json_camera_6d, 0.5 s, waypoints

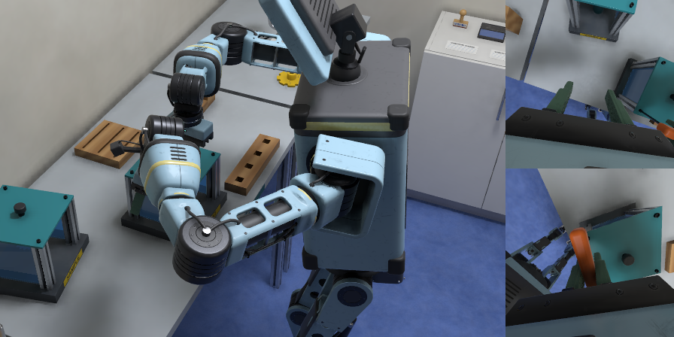R -157 -22 1741, -3 78 63, -88 -32 35, 17. L -253 70 1581, -33 70 64, 23 -60 77, 60. Base. Camera 1325, 3 -78 -62
{"right": {"position": [-0.157, -0.022, 1.741], "rotation": [-0.473, 0.541, -0.695, -0.881, -0.319, 0.351], "gripper": 0.017}, "left": {"position": [-0.253, 0.070, 1.581], "rotation": [-0.915, -0.402, -0.032, 0.235, -0.595, 0.769], "gripper": 0.060}, "base": [0.000, 0.000, 0.000]}

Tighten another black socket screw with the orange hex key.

{"right": {"position": [-0.153, -0.020, 1.738], "rotation": [-0.723, 0.424, -0.545, -0.691, -0.466, 0.553], "gripper": 0.000}, "left": {"position": [-0.252, 0.070, 1.581], "rotation": [-0.915, -0.402, -0.032, 0.235, -0.595, 0.769], "gripper": 0.060}, "base": [0.000, 0.000, 0.000]}
